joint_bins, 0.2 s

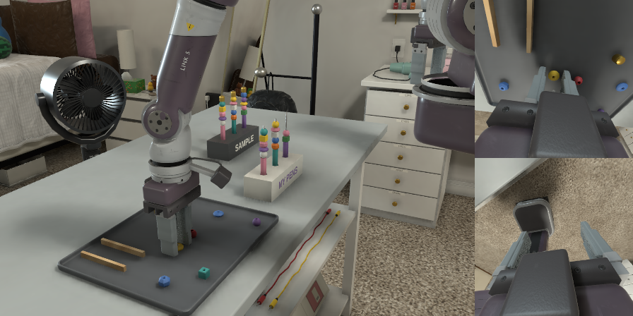R joints 18 -2 36 119 0 27 -18, 313 -269 997, 0 0 -100, 0 -100 0, 94. L joints 36 54 27 78 0 22 -18, 401 437 799, 0 0 -100, 31 -95 0, 31. Torso joints 754. Base. Camera -163 826 1206, 68 -65 -35, -69 -72 -1

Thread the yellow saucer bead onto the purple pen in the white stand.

128 128 128 128 128 128 128 255 128 128 128 128 128 128 128 45 128 128 128 128
